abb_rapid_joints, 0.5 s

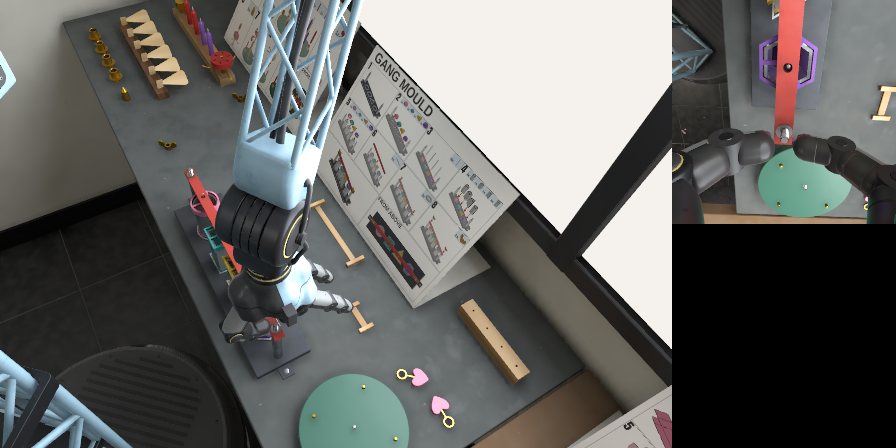R joints 52 71 -23 129 -50 -29 33, 150 -384 141, 1 0 -100, 69 -72 1, 14, tips 0 -20 158, 30 112 167, 0 18 160, -30 112 167. Torso joints 875. Camera -172 -514 905, 57 9 -82, 23 -97 6
MoveAbsJ [52.1,71.3,-22.7,129.2,-50.0,-28.8,32.6], vmax, fine, tool0;
g_MoveTo 14.4;
Set_thumb [0.0,-19.8,157.8];
Set_index [30.3,111.9,167.2];
Set_middle [0.0,17.9,160.1];
Set_ring [-30.3,112.1,167.2];
Set_torso [874.6];

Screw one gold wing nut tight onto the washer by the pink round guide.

MoveAbsJ [47.0,68.4,-21.3,133.3,-45.9,-28.4,33.1], vmax, fine, tool0;
g_MoveTo 15.8;
Set_thumb [0.0,-20.0,157.7];
Set_index [30.3,124.0,158.1];
Set_middle [0.0,18.7,160.1];
Set_ring [-30.3,123.7,157.5];
